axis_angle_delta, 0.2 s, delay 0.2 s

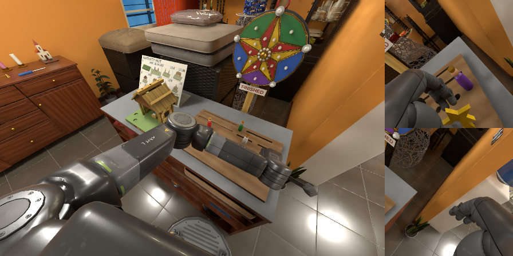R 382 -398 460, 0 0 -100, 98 -17 0, 96, tips 15 -12 123, 21 106 124, 4 106 125, -13 107 122, -28 104 102. L 435 -192 79, 20 -6 -98, -94 28 -21, 23, tips 15 -28 124, 23 -66 125, 6 -66 125, -10 -40 66, -21 -39 59. Base. Head 20 46. Camera 74 24 607, 64 24 -73, 34 -94 -1

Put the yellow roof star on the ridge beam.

right position: 0.0 0.0 0.0
left position: 0.0 0.0 -1.2; rotation: -0.52 0.73 -0.44 0.4; gripper: 2.4; thumb: 0.0 0.1 0.0; middle: 0.0 -0.1 0.0; ring: 0.0 0.0 0.1; little: 0.0 0.0 0.0
head: -0.1 -0.1
